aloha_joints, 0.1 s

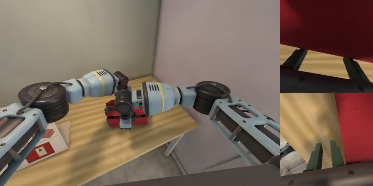R joints 102 9 -94 96 79 -84 0, 422 33 96, 3 2 -100, 100 -4 3, 19. L joints 108 4 -109 51 91 -64 -133, 652 54 75, 22 -2 -98, 4 100 -1, 80. Torso joints 453. Base. Camera 166 -9 574, 73 -7 -68, -10 -100 0
[1.881, 0.073, -1.905, 0.887, 1.584, -1.114, -2.325, 0.73, 1.774, 0.160, -1.648, 1.681, 1.374, -1.462, 0.008, 0.17, 0.453, 0.000, 0.000, 0.000]

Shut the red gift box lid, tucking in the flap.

[1.886, 0.079, -1.904, 0.913, 1.587, -1.124, -2.315, 0.73, 1.750, 0.154, -1.662, 1.608, 1.395, -1.435, -0.048, 0.20, 0.454, 0.000, 0.000, 0.000]
